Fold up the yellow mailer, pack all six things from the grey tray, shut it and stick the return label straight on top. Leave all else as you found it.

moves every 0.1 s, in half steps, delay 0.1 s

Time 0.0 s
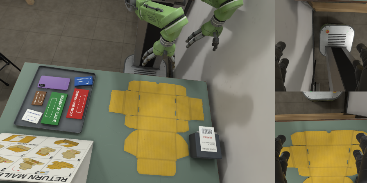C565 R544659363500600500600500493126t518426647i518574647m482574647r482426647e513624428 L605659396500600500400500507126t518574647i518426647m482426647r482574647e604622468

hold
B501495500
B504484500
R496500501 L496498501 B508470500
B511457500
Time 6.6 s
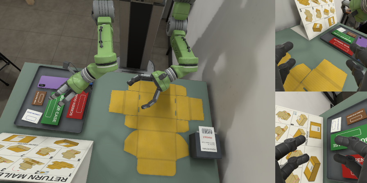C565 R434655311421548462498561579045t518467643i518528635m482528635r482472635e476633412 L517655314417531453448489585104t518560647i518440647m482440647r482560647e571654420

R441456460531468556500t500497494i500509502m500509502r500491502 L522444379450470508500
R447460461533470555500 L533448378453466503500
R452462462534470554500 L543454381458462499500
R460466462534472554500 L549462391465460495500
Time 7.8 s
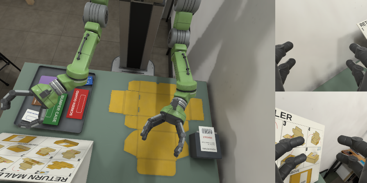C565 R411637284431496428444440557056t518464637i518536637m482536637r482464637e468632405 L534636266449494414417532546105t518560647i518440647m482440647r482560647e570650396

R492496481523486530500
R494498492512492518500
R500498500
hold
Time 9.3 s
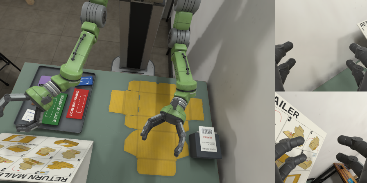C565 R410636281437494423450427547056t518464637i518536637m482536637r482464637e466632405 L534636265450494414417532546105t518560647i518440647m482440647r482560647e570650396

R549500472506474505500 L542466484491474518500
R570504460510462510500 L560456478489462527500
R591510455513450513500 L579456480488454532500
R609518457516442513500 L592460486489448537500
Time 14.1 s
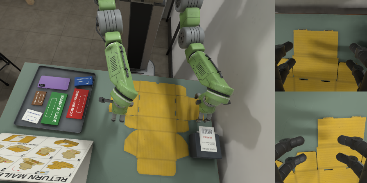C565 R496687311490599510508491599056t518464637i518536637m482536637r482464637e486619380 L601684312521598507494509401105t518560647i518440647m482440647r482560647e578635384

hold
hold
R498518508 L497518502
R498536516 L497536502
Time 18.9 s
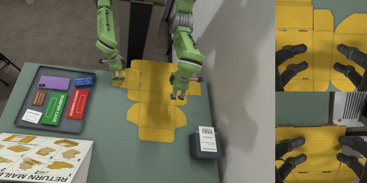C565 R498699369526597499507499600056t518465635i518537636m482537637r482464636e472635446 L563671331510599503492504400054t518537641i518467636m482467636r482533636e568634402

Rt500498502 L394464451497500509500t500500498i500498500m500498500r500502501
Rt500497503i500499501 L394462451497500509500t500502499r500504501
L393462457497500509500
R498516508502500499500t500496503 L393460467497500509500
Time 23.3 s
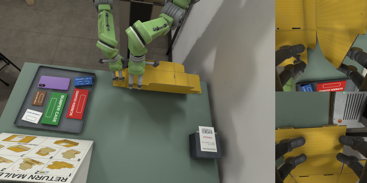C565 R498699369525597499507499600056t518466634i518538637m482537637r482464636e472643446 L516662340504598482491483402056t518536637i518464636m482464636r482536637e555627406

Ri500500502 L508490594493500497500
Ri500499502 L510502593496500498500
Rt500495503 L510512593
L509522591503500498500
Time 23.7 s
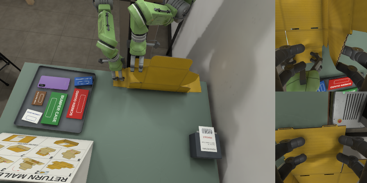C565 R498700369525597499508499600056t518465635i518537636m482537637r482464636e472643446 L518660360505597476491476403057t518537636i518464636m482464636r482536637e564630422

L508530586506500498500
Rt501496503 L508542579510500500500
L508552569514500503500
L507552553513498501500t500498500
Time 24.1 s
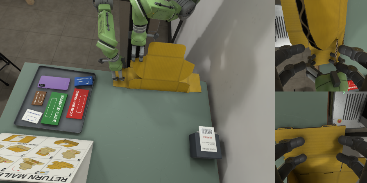C565 R498700369525597499507499600056t518465635i518537636m482537637r482464636e472643446 L519667379504598480491480402056t518536636i518464636m482464636r482536637e574633431

L504540538510498500500
Ri500500503 L501524519
L501510504504500502500
hold
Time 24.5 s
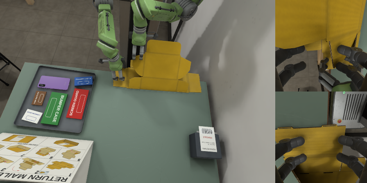C565 R498699369525597499507499600056t519465635i518537636m482537637r482464636e472643446 L520674386504599485492485401055t518535636i518464636m482464636r482536637e579636434

hold
Rt500497503 Lt500501500
hold
L499502496
Ri500499503 L497504492
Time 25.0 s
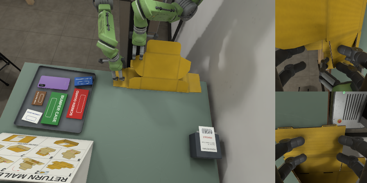C565 R498699369525597499507499600056t518465635i518537636m482537637r482464636e472643446 L520674386503599485492486401056t518536636i518464636m482464636r482536637e579637434

hold
hold
Rt500497502
Ri500499503
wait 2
Lt500499500
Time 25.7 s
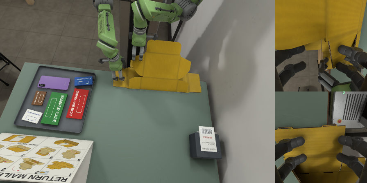C565 R498699369525597499507499600056t518465635i518537636m482537637r482464636e472643446 L520675385503599486492486401056t518535635i518464636m482464636r482536637e578637434

hold
hold
hold
hold
Lt500499499
hold
hold
Rt501497502
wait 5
Rt500498502 Lt500500501
Ri500499504
hold
hold
Rt500498502
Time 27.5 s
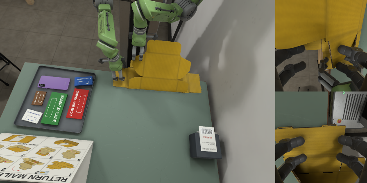C565 R498699370525597500507498600056t519464635i518537637m482537637r482464636e472643445 L520675385503599485492486401056t518536636i518464636m482464636r482536637e578637434

hold
hold
Ri500500503 Lt500500499
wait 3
Lt500500501
hold
hold
Ri500500502
Lt500501501
hold
hold
Rt499498502
hold
hold
Rt500498502
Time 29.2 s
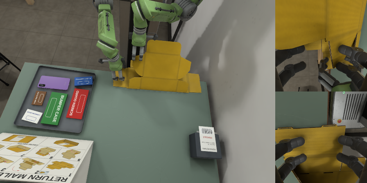C565 R498699369525597499507499600056t518465635i518537636m482537637r482464636e472643445 L520675385503599485492486401057t518537637i518464636m482464636r482537637e578637434

Lt500499500
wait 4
Rt501498502
hold
hold
hold
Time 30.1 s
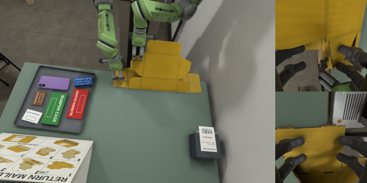C565 R498699369525597500507499600056t519465635i518537636m482537637r482464636e472643445 L520675385503599485492486401057t518537637i518464636m482464636r482537637e578637434

hold
Ri500499503 Lt500499499
Rt500498502
L499498496
L499486484499500498500
L497472468493500497500
L494458448491500497500
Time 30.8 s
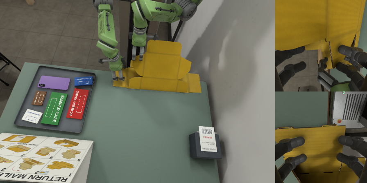C565 R498699369525597500507499600056t519465635i518537636m482537637r482464636e472643445 L520672383504599485492485402056t518536636i518464636m482464636r482537637e577635433

L492450435491500497500
L490454422492500498500t500500501
L490464415492500498500
Rt500498502 L491476419
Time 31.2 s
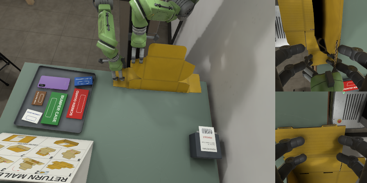C565 R498699369525597500507499600056t519465635i518537636m482537637r482464636e472643445 L518663369505598478491479403056t518536637i518464636m482464636r482537637e568631426

R499518503 L492482428
R501502504 L488474443496500501500
R501480504 L484462458490500500500
R501450502 L489448495484500498500
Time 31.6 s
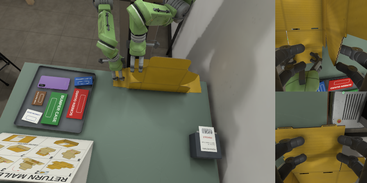C565 R498699370525597500507498600056t518464636i518535638m482537637r482464636e472642446 L517659356506597477491477403056t518536637i518464636m482464636r482537637e562629420

R498424501i500500499 L503442532481502501500e512500521
R501416504t500501500i500500498e501482494 L522456565485502503500e537512540
R502418503e500468490 L536474577489502505500e528510527
R503432501 L537486569493500505500
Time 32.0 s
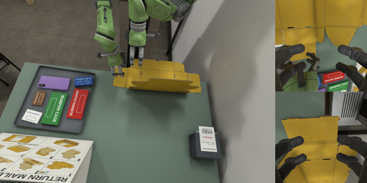C565 R497686370526597500508498600057t519463637i518536638m482537637r482464636e472639445 L517648360505594466491467406056t518536637i518464636m482464636r482537637e565628424

R502448499i500501499 L529494550496500505500
R500472500 L516500528
L504502509500500500500
hold
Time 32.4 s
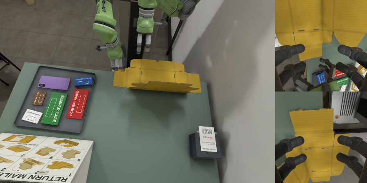C565 R498674370526597500507498600057t519464637i518536637m482537637r482464636e472633444 L523645371502592462491462408056t518536637i518464636m482464636r482537637e573631431

hold
L501500502
hold
hold
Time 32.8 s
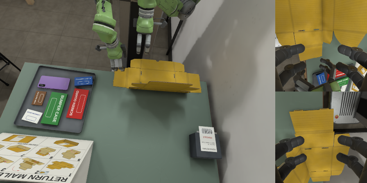C565 R498674370526597500507498600057t519464637i518537637m482537637r482464636e472633444 L523646371502592462491462408056t518536637i518464636m482464636r482537637e573631431

R503502501
hold
hold
hold
B497500500
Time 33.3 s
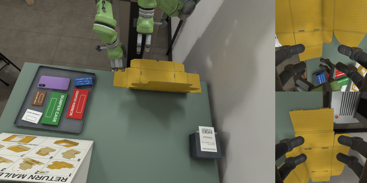C565 R498674370526597500507498600057t519464637i518537637m482537637r482464636e472633444 L523646371502593462491462408056t518536637i518464636m482464636r482537637e573631431

B486503500
R499498503 B471506500
B458508500
B449510500
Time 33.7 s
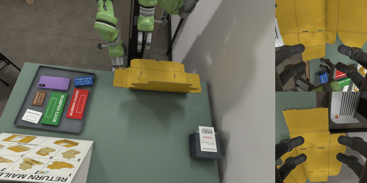C565 R499675376526597501507497600057t519464637i518537637m482537637r482464636e474633450 L524646377502593463491463407056t518536637i518464636m482464636r482537637e575631437

L505496514 B445511499
B445511499
B450510500
Le501488502 B460508500
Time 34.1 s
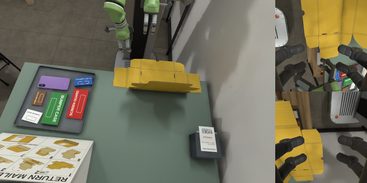C565 R507674404526597500507498600057t519464637i518537637m482537637r482464636e482633477 L532645405502592462491462408056t518536637i518464636m482464636r482537637e582631464

Le506482505 B473506500
B488503500
hold
hold
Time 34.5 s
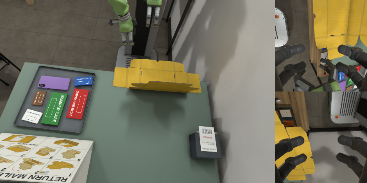C565 R509674411526597500507498600057t519464637i518537637m482537637r482464636e484633484 L534645412502592462491462408056t518536637i518464636m482464636r482537637e585631471

hold
hold
hold
hold
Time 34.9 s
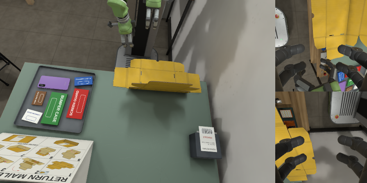C565 R509674409526597500507498600057t519464637i518537637m482537637r482464636e484633484 L534646410502593462491462408056t518536637i518464636m482464636r482537637e585631471

hold
hold
hold
R500504500 L500504500
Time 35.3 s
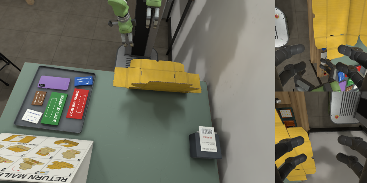C565 R509674410526597500507498600057t519464637i518537637m482537637r482464636e484633484 L534646411502592462491462408056t518536637i518464636m482464636r482537637e585631471

R501514502e500516500 L501514502e500516500
R501530502e500532500 L499530503e500532500
R501544502e500542500 L501546502e500544500
R500552500e499548503 L500552500e500550500
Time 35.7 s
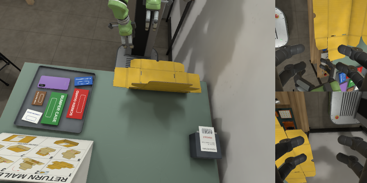C565 R509681410526597500507498600057t519464637i518537637m482537637r482464636e484638484 L534652411502593462491462408056t518536637i518464636m482464636r482537637e585637471

R500550500e500548500 L500550500e500550500
R500546500e500546500 L500546500e500546500
R499538503e500542500 L501538502e500540500
R499524503e500532500 L501524502e497528499
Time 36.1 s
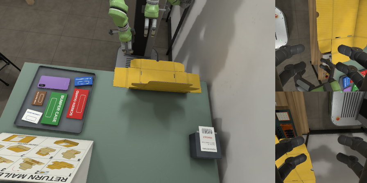C565 R509690410526597500507498600057t519464637i518537637m482537637r482464636e484646484 L534661411502593462491462408056t518536637i518464636m482464636r482537637e585645471

hold
hold
hold
hold
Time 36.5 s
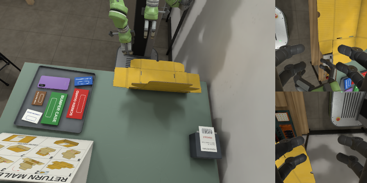C565 R509692410526597500507498600057t519464637i518537637m482537637r482464636e484650484 L534663411502592462491462408056t518536637i518464636m482464636r482537637e585648471

hold
Lt500505503i500495503m500495503r500504503
Lt500516508i500484509m500484509r500515509
Lt500528509i500473510m500473510r500527510
Lt500530506i500470506m500470506r500530506
Li500479501m500479501r500521501
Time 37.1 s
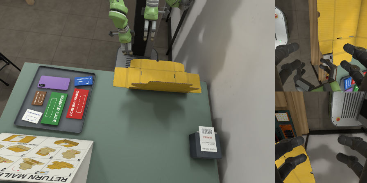C565 R509692410526597500507498600057t519464637i518537637m482537637r482464636e484650484 L534663411502592462491462408091t518554645i518447645m482447645r482553646e585648471

Lt500509499
hold
hold
L516504482502484506500t500496500i500503500m500503500r500497500
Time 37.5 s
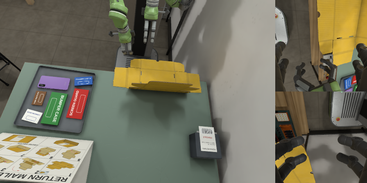C565 R509692410526597500507498600057t519464637i518537637m482537637r482464636e484650484 L534663411502592462491462408126t518574647i518426646m482426646r482574646e585648471

L535508459503468512500t500487500i500509500m500509500r500492500e494506499
L548510443504456517500t500488500i500513500m500513500r500488500e492504496
L554512434505448518500t500491500i500512500m500512500r500489500e489504491
L559514431506446520500t500494500i500512500m500512500r500489500e486506483
